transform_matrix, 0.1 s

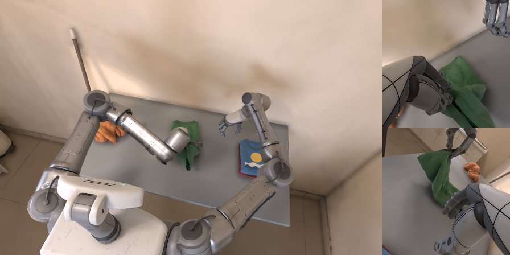R 686 -299 142, 0 0 -100, -26 97 0, 53, tips 13 16 134, 25 85 135, 7 86 135, -11 86 132. L 537 -90 176, 1 0 -100, -97 -22 -1, 0, tips 19 -51 131, 25 -64 137, 6 -57 135, -11 -52 131. Base. Camera -61 -253 1104, 60 13 -79, 22 -97 1
right matrix: -0.965 -0.261 -0.002 0.686 -0.261 0.965 -0.001 -0.299 0.002 0.000 -1.000 0.142; gripper: 0.053; thumb: 0.013 0.016 0.134; index: 0.025 0.085 0.135; middle: 0.007 0.086 0.135; ring: -0.011 0.086 0.132
left matrix: 0.224 -0.974 0.011 0.537 -0.974 -0.225 0.000 -0.090 0.002 -0.011 -1.000 0.176; gripper: 0.000; thumb: 0.019 -0.051 0.131; index: 0.025 -0.064 0.137; middle: 0.006 -0.057 0.135; ring: -0.011 -0.052 0.131
base: 0.000 0.000 0.000

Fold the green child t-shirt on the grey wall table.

right thumb: 0.013 0.017 0.134; middle: 0.007 0.085 0.135; ring: -0.011 0.085 0.132
left matrix: 0.225 -0.974 0.036 0.518 -0.974 -0.224 0.009 -0.095 0.000 -0.037 -0.999 0.164; thumb: 0.022 -0.076 0.117; index: 0.021 -0.038 0.126; middle: 0.006 -0.048 0.130
